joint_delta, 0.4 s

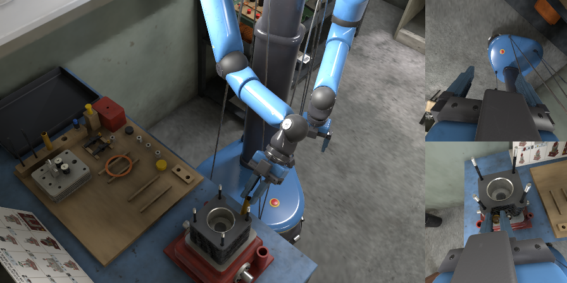R joints -50 24 77 -45 -85 69, 557 105 1017, 68 -28 -67, -38 -92 0, 19. L joints 1 -44 122 0 -78 -1, 160 217 844, 0 0 -100, 0 -100 0, 94. Torso joints 790. Base. Camera 1190 214 2040, -59 -21 -78, -35 94 2

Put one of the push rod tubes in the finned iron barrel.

R503500497501504501481 L497500500499501503500 B500500500
